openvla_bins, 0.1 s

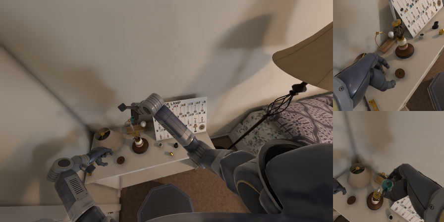R -181 42 609, -34 71 62, -39 -71 59, 21, tips 14 22 124, 15 71 125, 7 45 63, -10 43 56, -22 42 51. L -344 283 660, 20 65 73, -20 76 -62, 26, tips 15 -18 124, 15 -76 126, 6 -44 74, -10 -40 66, -21 -39 60. Base. Camera 832, 0 -64 -77

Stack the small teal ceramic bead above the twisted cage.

124 131 125 128 128 128 15 128 128 128 128 128 128 128 128 128 128 128 128 128 128 128 128 128 128 128 128 128 70 128 128 128 128 128 128 128 128 128 128 128 128 128 128 128 128 128 128
